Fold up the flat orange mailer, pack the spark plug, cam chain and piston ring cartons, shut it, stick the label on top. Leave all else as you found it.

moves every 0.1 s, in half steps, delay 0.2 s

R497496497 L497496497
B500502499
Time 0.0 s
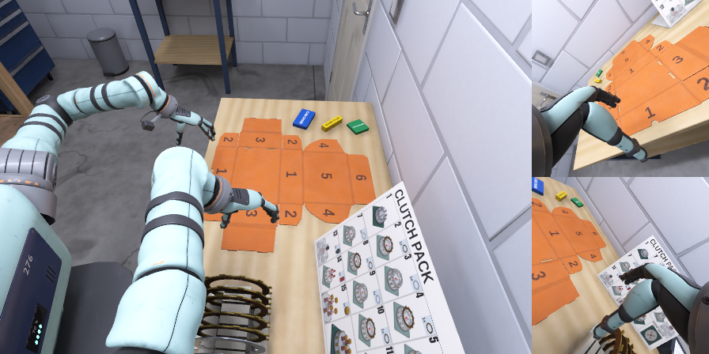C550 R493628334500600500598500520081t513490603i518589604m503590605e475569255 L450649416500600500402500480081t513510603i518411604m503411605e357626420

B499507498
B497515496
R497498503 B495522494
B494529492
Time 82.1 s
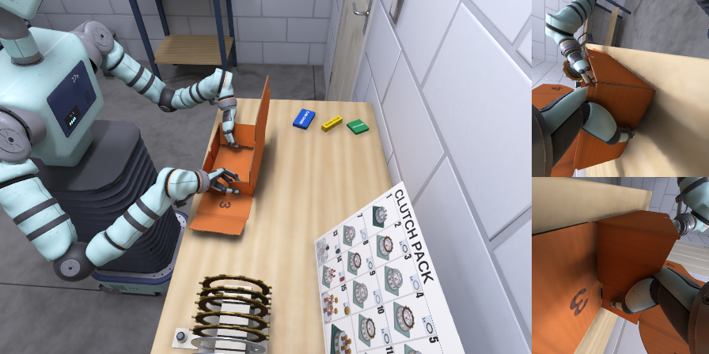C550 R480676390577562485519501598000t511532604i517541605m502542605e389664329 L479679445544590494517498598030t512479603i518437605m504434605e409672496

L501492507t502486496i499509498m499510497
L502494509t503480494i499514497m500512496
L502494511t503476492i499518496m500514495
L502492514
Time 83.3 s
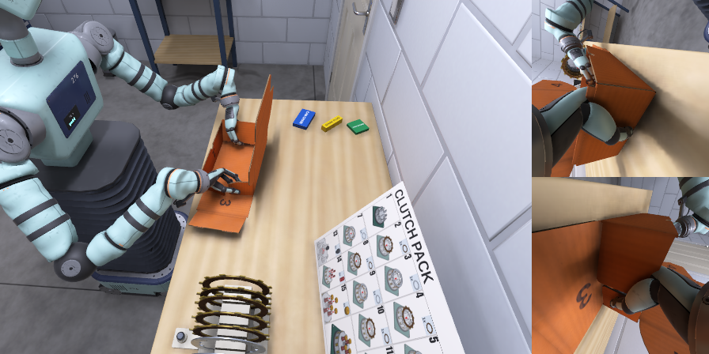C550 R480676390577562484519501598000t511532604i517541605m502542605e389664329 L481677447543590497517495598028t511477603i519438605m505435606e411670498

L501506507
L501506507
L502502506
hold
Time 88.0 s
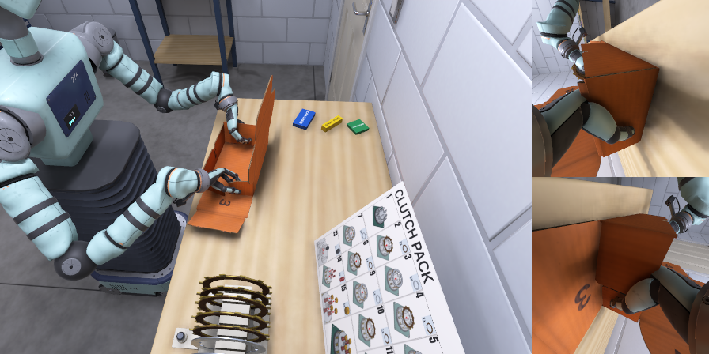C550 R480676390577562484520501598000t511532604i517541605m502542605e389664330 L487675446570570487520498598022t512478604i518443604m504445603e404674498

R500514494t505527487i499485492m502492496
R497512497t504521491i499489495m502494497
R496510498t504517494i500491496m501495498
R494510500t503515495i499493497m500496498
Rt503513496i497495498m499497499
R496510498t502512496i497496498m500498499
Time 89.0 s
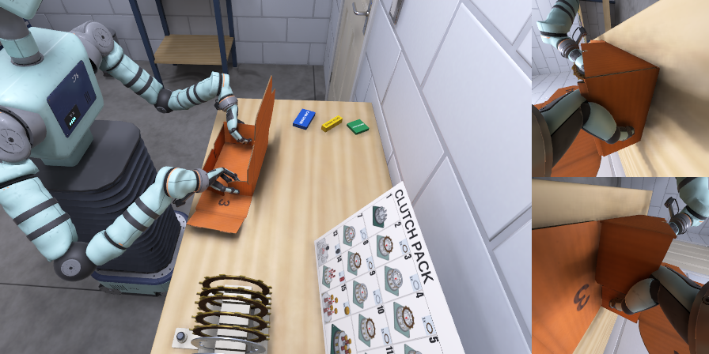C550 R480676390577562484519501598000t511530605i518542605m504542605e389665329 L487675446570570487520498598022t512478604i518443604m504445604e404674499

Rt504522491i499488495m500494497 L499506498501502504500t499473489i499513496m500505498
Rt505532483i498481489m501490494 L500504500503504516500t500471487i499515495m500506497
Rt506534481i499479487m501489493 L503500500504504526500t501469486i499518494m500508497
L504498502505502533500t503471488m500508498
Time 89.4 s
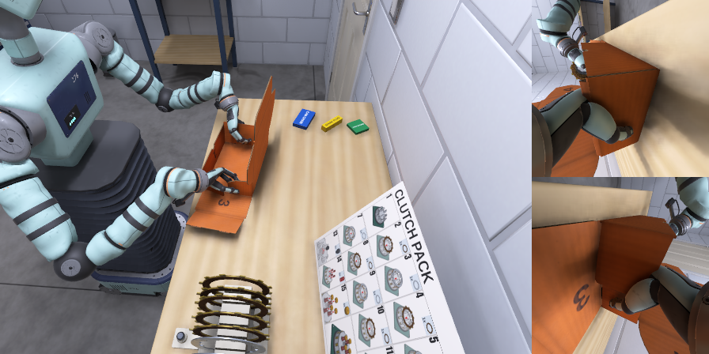C550 R479676390577562484519501598000t511531604i516542605m503542605e389665329 L487676446566574488520498598018t510476603i518444604m503446603e405674499

Ri498480488 L501496502506502534500m500509498
Rt505533482m502490495 L501494502506502534500i499517493m501510497
L503496500507500536500i499518493m501511496
L504498499509500535500t505475489
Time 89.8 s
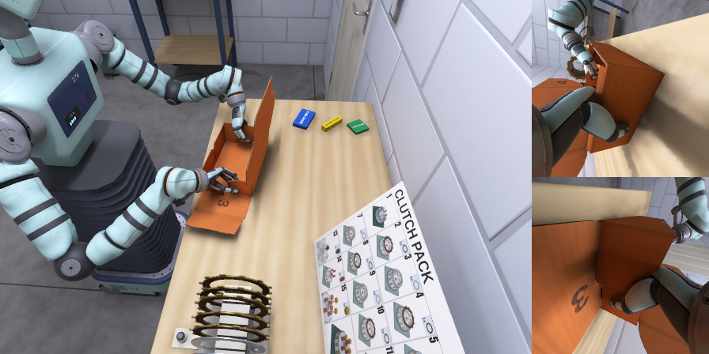C550 R479676391577562484519501598000t512532604i517541605m503542604e389665329 L487676447546588491522499598010t509470602i518447604m503448604e414667501

L503502500508500525500
L501506502506498513500
L500508500507498505500e505498488
L500510500
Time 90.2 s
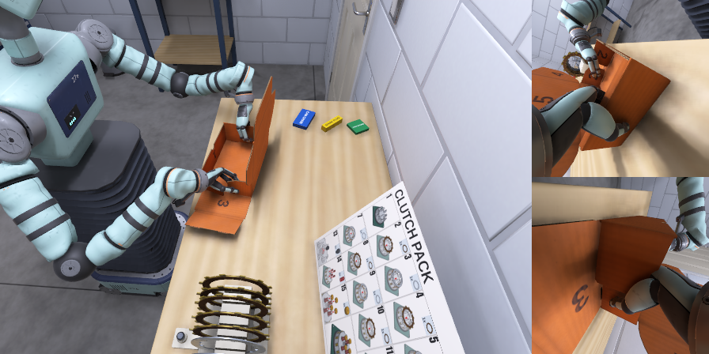C550 R479676390577561484519501598000t512532604i518541605m503542605e388665329 L488676447527596496521498598007t509468602i518449604m504449603e423658501

L499512498
L499512498
L500512500t506477490m500509497
hold
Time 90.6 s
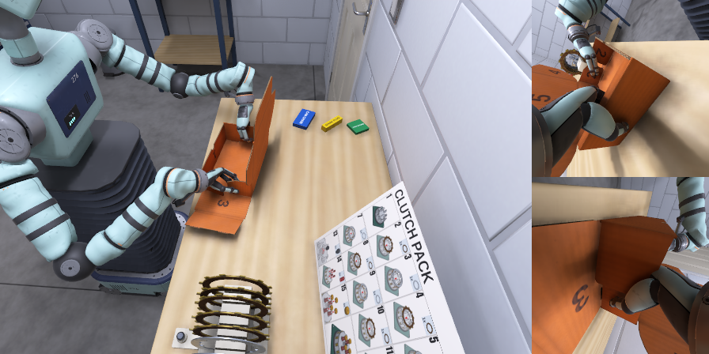C550 R479676390577561484519501598000t512532604i518541605m503542605e389665329 L488677447526596498520496598005t508468602i518450604m504450603e423658500

hold
Lt507478490
hold
hold
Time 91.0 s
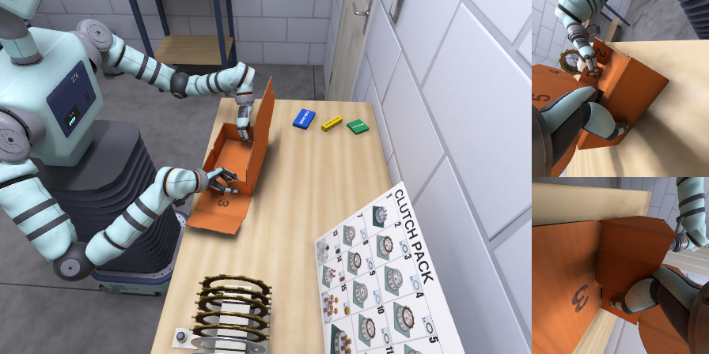C550 R479676390577561484519501598000t512532604i518541605m503542605e389665329 L488677448526596498521496598003t509467602i518451603m503451603e423658500

L497510500495504488500t507484493i499509496m501505498
L496512501489506478500t506488496i499506498m500504499
L497516503488504476500t506491498i499504499
L497522503487504479500t505493498i500503499
Rt504533482i498480489m501489494 L498524501490504488500t505494498i500502499m501503499
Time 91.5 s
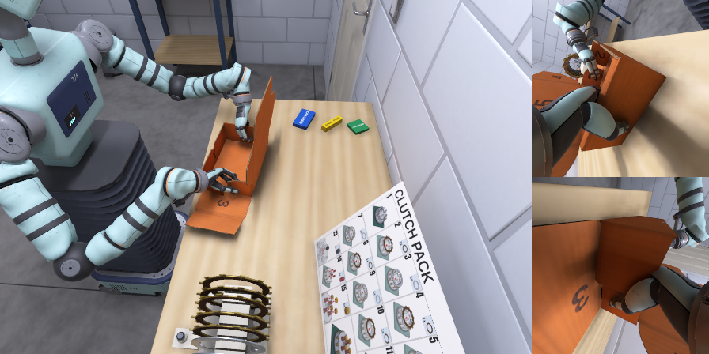C550 R479676390577561484519501598000t512532604i518541605m503542605e389665329 L488677448536593492523499597004t509467602i518451603m503451603e420661501

L500524503493504498500t503492497m501500501
L501526504t503492497i500501500
L501528504497502497500m500499501
L501528504t503492498
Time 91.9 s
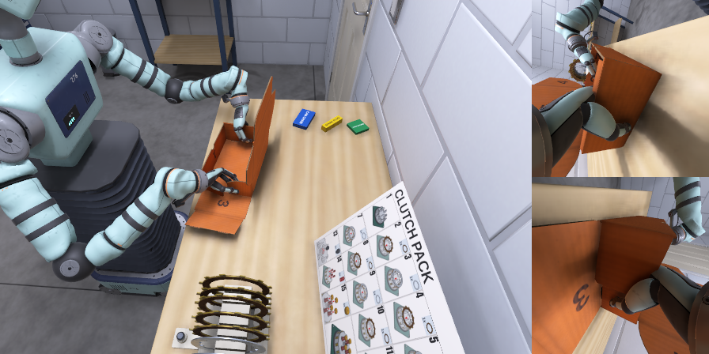C550 R479676390577561484519501598000t512532604i517541605m504542605e389665329 L487678447541590486525504597006t510470603i517452603m504451603e416665501

L502528506m500499500
L502528506i499500500
Lt503492498
R501510502499498496500
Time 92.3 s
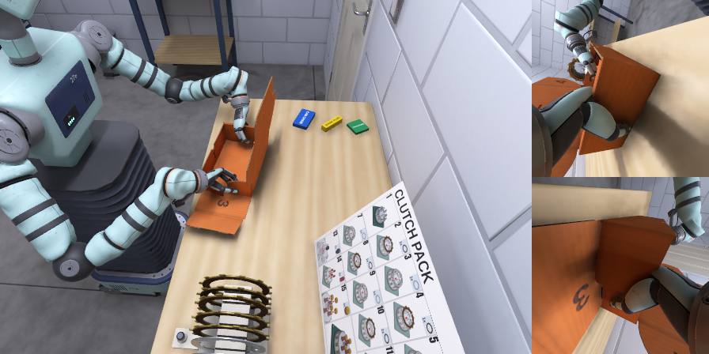C550 R479676390577561484519501598000t511532604i517541605m504542605e389665330 L487679447541590487524503597007t510471603i518452603m504451604e416665501

hold
Li501500500
hold
R503500503500500500500
hold
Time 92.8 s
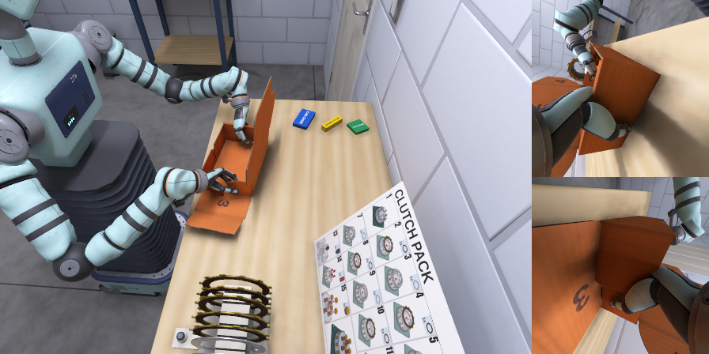C550 R479676390577562485519500598000t511532604i517541605m504542605e389664330 L487679447540591487524503597008t510471603i517452603m504450604e416665501

hold
hold
R503498503500500500500
hold
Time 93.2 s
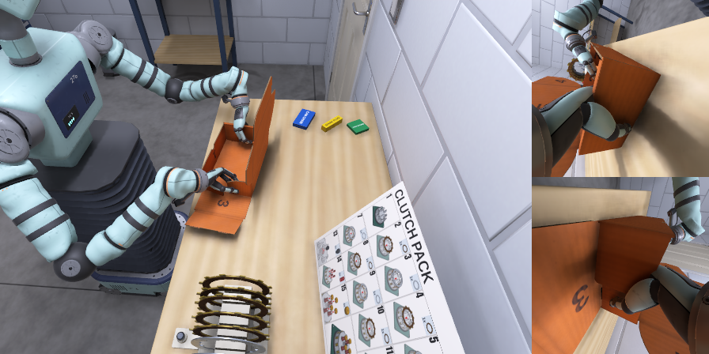C550 R479676390576563484520500598000t512532604i517541605m504542605e389664330 L487679447540591487524503597008t510471603i518451603m504450604e416665501

Rt503532482m500489493
Lt503493498
Rt503531484i498481489
Rt501516494i499490496m500494497 L501518504503498492500t504486495i500504498m500502499
Rt500499500i499500500m499500500 L500506503516492489500t505480492i499507497m500504498
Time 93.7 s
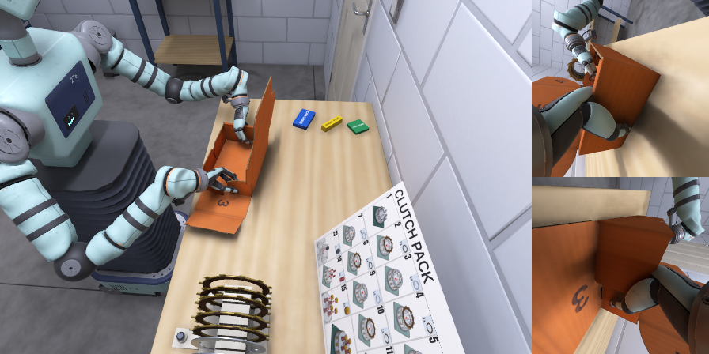C550 R479676390576563484520500598000t511532604i517541605m505542605e389664330 L487679447540591487524503597008t510471603i518451603m504450604e416665501

R494492502500498503500i500501500m500501500 L500500500521490487500i499508497
R486480502503500516500t500499500i501502500m500502500 L499502498518492490500t504482493i499510497m500505499
R474456504505502527500t500499500i501502500m500503500 L499502498512494492500
R466432506507502533500t500498500i500503500m500504500 L497504500
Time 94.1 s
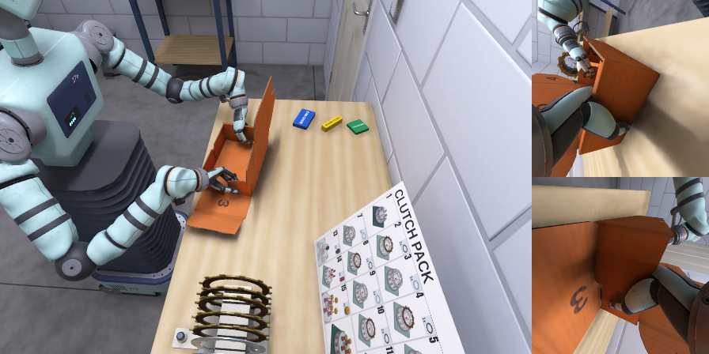C550 R479676391575564485520501598001t512530605i517543605m504543605e390664329 L488679448544590499519492598004t511468602i517451603m504450603e417665501

R462420508507504536500t500492499i500510500m500510500 L497506503i500511496m500506498
R464416507507504536500t501490500i500513500m499511500
R469434492509508535500t501497500i500506500m499505500
R477462470510516531500t501495500i500507500m499507500
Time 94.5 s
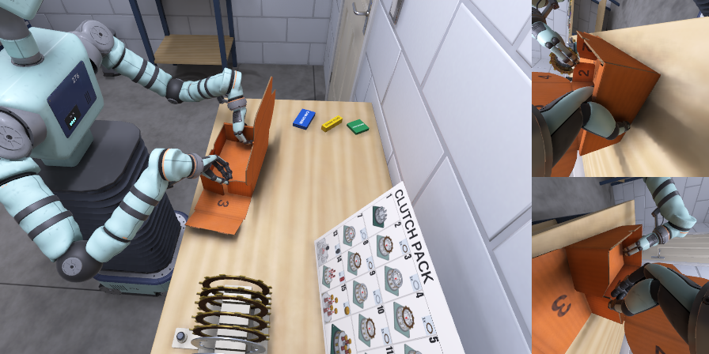C550 R472663392559580487522500598007t512527605i517546605m505548605e398654325 L488679447546589504517487598004t510468603i517451604m503450604e417665501

R479478444512520526500t500491500i500510500m500510500
R476480423512522524500t500485500i500515500m500515500e464472452
R474484411511522525500t500482500i500518500m500517500e454472450
R473492407512522526500t500481500i500518500m500518500e447472451
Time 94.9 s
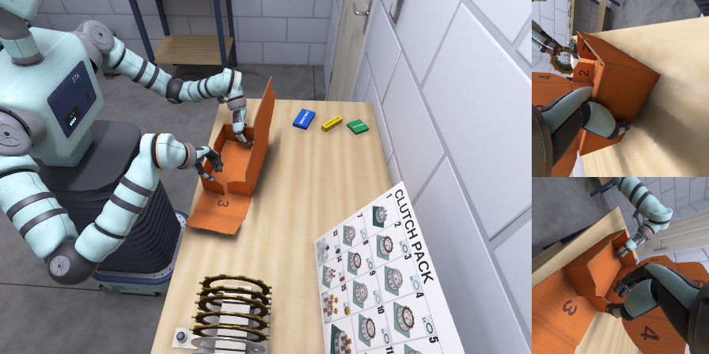C550 R466654386538592489532499595026t512520605i517558605m504558605e400643318 L488679447546589504517487598004t510468603i518451604m503450604e417665501

R475500406511522525500t500484500i500516500m500517500e443474454
R476510407511522525500t500491500m500511500e443478462
R477520409511522525500e446482467
R477526412511522525500e449488475
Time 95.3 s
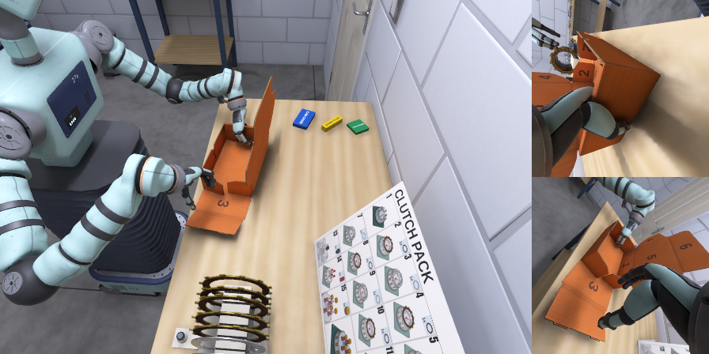C550 R459653365519598493547498588069t512498605i517580606m504579605e388637307 L488679447546589504517487598004t510468603i518451604m503450604e417665501

R478528422507518520500
R482526436
R489516459500504503500 L500506503
R494504484
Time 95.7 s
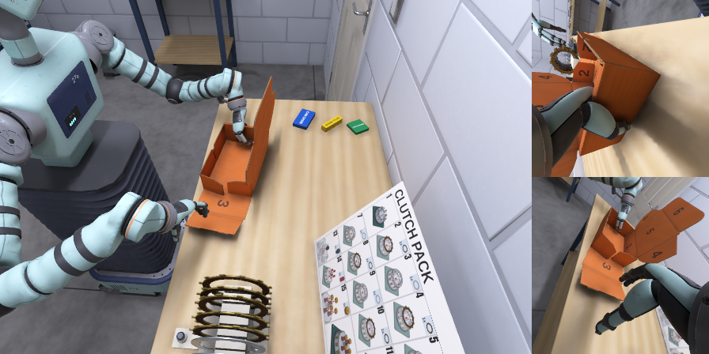C550 R454658346501600500561500580077t512495605i517584605m504584605e376633301 L488679447546589504517487598004t510468603i518451604m503451604e417665501

R499500498498500501500
hold
hold
R498508504
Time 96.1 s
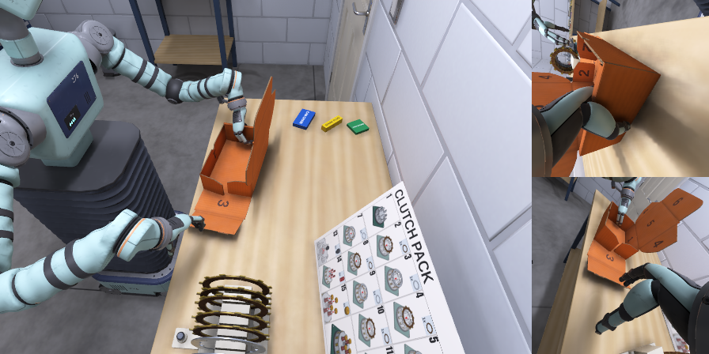C550 R452660341499600500562501579077t512495605i517584605m504584605e373633300 L488679447546589504517487598004t510468603i518451604m503451604e417665501

R497526503
R498546504
R498562507
R499564508
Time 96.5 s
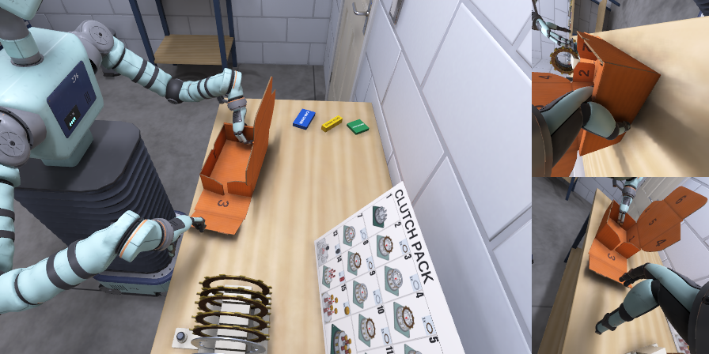C550 R452663341499600500562501579077t512495605i517584605m504584605e373635301 L488679447546589504517487598004t510468603i518451604m503451604e417665501

R501554507e496542520
R502532514
R503510529
R506492532
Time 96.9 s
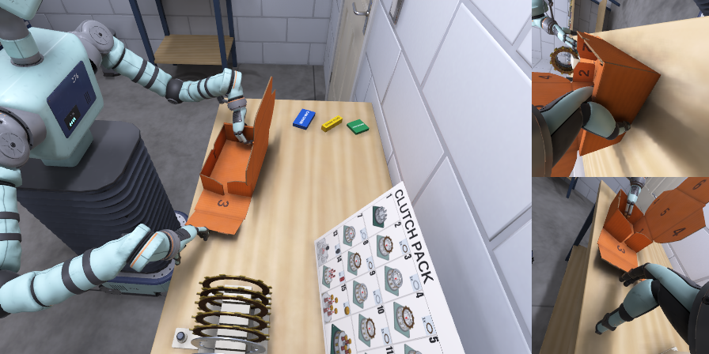C550 R452677342499600500562501579077t512495605i517584605m504584605e371644304 L488679447546589504517487598004t510468603i518451604m503451604e417665501

R505478525
R504474520
R505474522m500503500
R507478533497496497500m500503500
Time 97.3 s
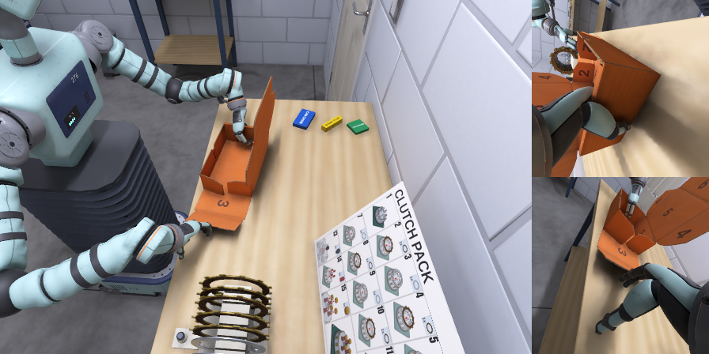C550 R454676347499600500562501578076t512495605i517584605m503582606e374645305 L488679447546589504517487598004t510468603i518451604m503451604e416665501

R513484549498488491500m500503499
R517478559497482487500m501503499
R517464557495482485500
R516456555495480488500
